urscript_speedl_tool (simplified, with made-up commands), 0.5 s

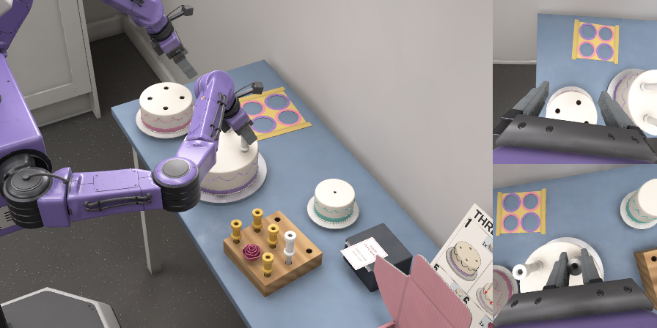R 10 1326 1503, 38 89 23, 53 -1 -85, 25. L -159 1290 1764, 44 88 14, 31 0 -95, 94. Base. Camera 1474, 0 69 72, 100 -1 0

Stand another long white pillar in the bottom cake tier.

right: speedl(in_tool([-0.004, 0.000, 0.007, 0.00, 0.00, 0.00]), a=5)
right: rq_move(255)
left: speedl(in_tool([0.000, 0.000, 0.000, 0.00, 0.00, 0.00]), a=5)
left: rq_move(0)
set_base([0.000, 0.000, 0.000])
